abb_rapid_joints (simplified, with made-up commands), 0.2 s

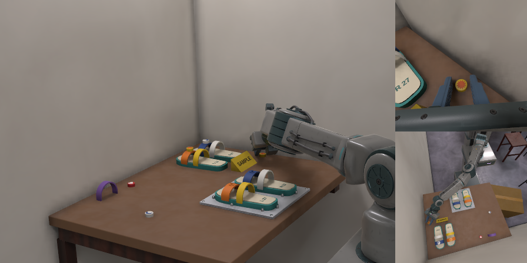R joints 26 89 -67 41 103 31 140, 689 -616 18, 55 -55 -63, -70 -71 0, 31. Torso joints 486. Base. Camera -275 1163 665, 54 -79 -27, -83 -55 -5
MoveAbsJ [26.2,88.8,-67.3,40.7,102.5,30.7,140.0], v10, fine, tool0;
g_MoveTo 30.7;
Set_torso [485.7];
Set_base [0.0,0.0,0.0];

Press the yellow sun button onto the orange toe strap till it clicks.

MoveAbsJ [26.3,88.8,-67.3,40.6,102.4,30.7,140.2], v10, fine, tool0;
g_MoveTo 0.0;
